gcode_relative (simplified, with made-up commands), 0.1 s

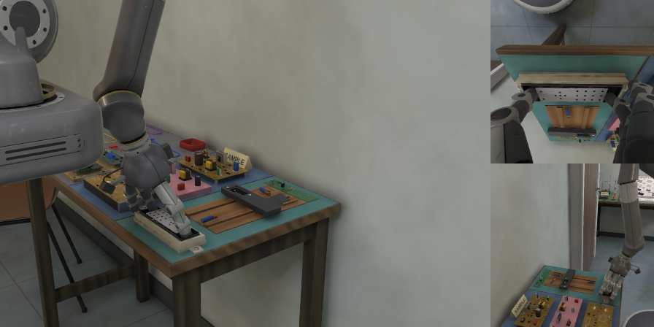R 404 197 40, 34 -1 -94, 3 100 1, 124, tips 0 -76 176, 30 105 171, 0 71 178, -30 105 171. Base. Camera -115 -719 521, 59 74 -33, 78 -62 1

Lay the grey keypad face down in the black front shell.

G91 G1 X-0.1 Y0.1 Z2.2 A0.0 B0.0 C0.0 S126.4
